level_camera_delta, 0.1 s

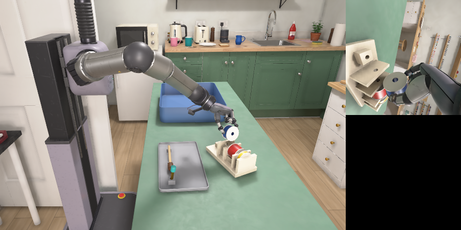R 216 453 824, 30 70 -65, 91 0 42, 34, tips 12 8 104, 12 71 105, 5 38 52, -9 36 47. Base. Camera 583, 0 43 90, 100 1 0

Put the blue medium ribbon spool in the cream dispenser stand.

R500503500500500500485t501516498i501484498m500500500r500500500 B500500500
